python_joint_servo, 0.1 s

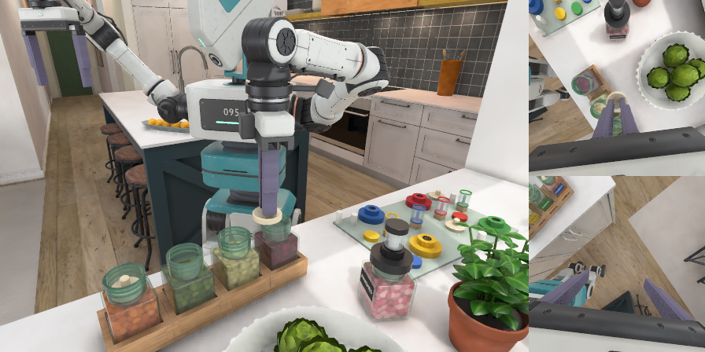R joints -5 136 34 80 -43 116 -161, 342 -377 408, 0 0 -100, 0 -100 0, 128. L joints 122 26 -110 61 -62 100 -32, 555 213 242, 0 -1 -100, 90 44 -1, 15. Torso joints 390. Base. Camera 1024 331 500, -89 -24 -39, -25 97 0
right.servo_j([-0.088, 2.378, 0.601, 1.401, -0.754, 2.018, -2.819])
right.gripper.move(0.128)
left.servo_j([2.129, 0.447, -1.920, 1.062, -1.086, 1.738, -0.551])
left.gripper.move(0.015)
torso.move(0.390)
base.move(0.000, 0.000, 0.000)

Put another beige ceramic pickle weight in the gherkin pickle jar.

right.servo_j([-0.089, 2.381, 0.601, 1.401, -0.753, 2.019, -2.818])
left.servo_j([2.130, 0.451, -1.919, 1.066, -1.086, 1.735, -0.551])
left.gripper.move(0.009)
base.move(0.000, 0.000, -0.087)
